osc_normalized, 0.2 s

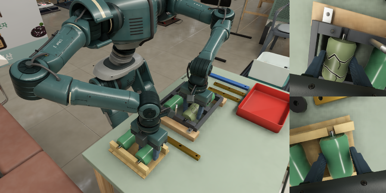R 411 -318 38, 0 1 -100, 100 1 0, 51. L 429 -67 48, 0 0 -100, -100 -1 0, 51. Base. Camera 672 -632 600, -52 59 -62, 75 66 -1

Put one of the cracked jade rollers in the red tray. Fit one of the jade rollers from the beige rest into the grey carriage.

[0.000, 0.000, 0.000, -0.010, -0.009, 0.000, 0.20, 0.001, 0.000, 0.050, 0.000, 0.000, 0.000, 0.22, 0.000, 0.000, 0.000]
